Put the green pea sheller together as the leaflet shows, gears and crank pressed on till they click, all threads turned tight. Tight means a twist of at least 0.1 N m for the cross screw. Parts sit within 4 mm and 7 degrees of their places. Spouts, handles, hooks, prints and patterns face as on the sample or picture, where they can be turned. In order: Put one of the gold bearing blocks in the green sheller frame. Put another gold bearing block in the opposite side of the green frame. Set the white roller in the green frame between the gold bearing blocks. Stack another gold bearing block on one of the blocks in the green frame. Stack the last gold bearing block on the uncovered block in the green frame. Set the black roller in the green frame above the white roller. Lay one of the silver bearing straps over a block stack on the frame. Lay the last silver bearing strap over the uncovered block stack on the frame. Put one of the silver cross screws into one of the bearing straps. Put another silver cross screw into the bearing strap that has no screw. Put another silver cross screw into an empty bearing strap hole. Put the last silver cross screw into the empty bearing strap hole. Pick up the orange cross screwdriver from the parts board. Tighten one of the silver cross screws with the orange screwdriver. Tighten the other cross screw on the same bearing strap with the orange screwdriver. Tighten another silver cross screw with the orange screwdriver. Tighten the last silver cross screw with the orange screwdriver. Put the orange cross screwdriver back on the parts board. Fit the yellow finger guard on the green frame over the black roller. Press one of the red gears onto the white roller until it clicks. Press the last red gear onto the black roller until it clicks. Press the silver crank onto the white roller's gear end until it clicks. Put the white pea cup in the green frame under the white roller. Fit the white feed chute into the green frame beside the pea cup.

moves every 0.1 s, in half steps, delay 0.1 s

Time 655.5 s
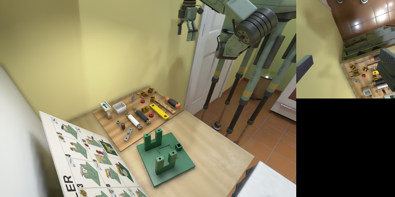C538 R551557459500600500529500404120e596530388

hold
B500502500
B501506500
B503513500
B504519500
B504525500
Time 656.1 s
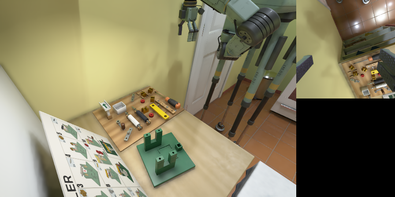C538 R551557454500600500529500404120e596530383

B505530500
B506534500
B507537500
B507539500
B507539500
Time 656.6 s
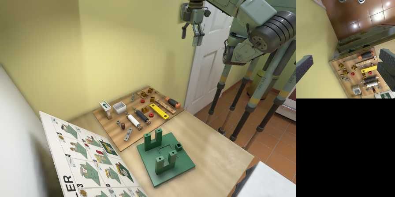C538 R554557434500600500529500404120e599530364

B507540500
B507540500
B507538500
B506533500
B506529500
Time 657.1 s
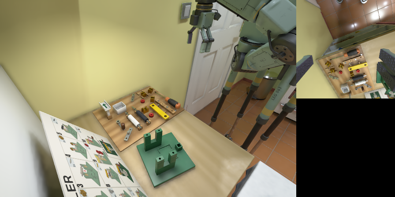C538 R556557413500600500529500404120e601530342

B505525500
B504521500
B502514500
B501507500
hold
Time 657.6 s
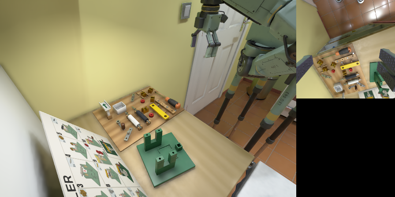C538 R557557403500600500529500404120e602530332

hold
hold
hold
R498486503519498495460
R495470509541498490460
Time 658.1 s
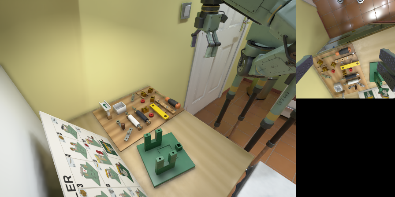C538 R557556404501600506529505405120e602531331

R495454509562500481460
R497440510576504473460e483584466
R500432507580510466460e474590473
R505428503578516463460e462594482
R507428497575524461460e446588496
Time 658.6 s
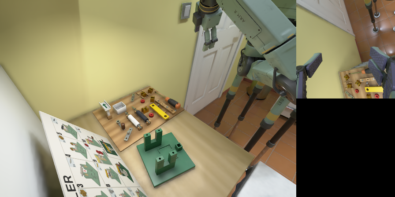C538 R557539406528571565533556424083e596554324

R508424491571532459460e440584506
R506424482567540458460e430580519
R502428478563544461500e427574529
R496430472559550463500
R491432469556558464500
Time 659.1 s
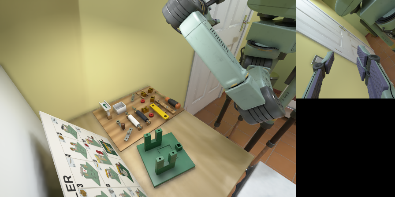C538 R558519400570507571537581455038e577574330

R485438466553566466500e411552568
R479442464548570470500e411538580
R477450465544572477500e408536596
R477458468541574485500e402546626
R477470465538576495500e404550653
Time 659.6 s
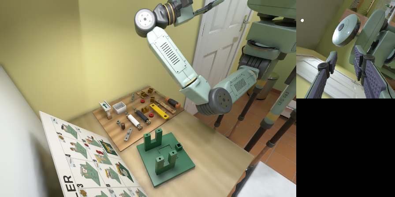C538 R552504390594468509533589469034e552586354

R478482463536574503500e419538664
R477500461536568510500e441526658
R473516456536564514500e457516654
R467536457536558517500e473510642
R462554459537554520500e486510636
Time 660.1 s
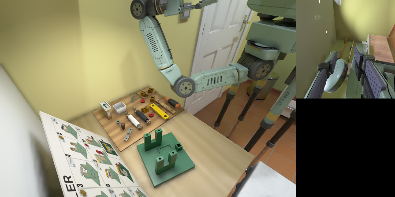C538 R544507378579489439507599490034e538593396

R455570462538546523500e497506626
R451582469538540523500e506502620
R447598475540538526500e515502623
R445608483542534532500e523492625
R444614492541528533500e527480619
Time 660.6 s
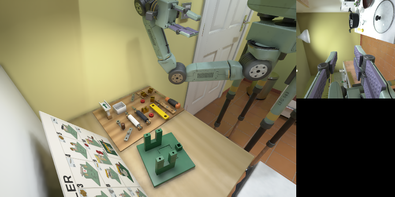C538 R531530371554526420488597523034e540593428

R443620501545524534500e534474611
R445622509547518535500e536458600
R448624513548512533500e538444592
R447628519551506532500e540432582
R446628524553502532500
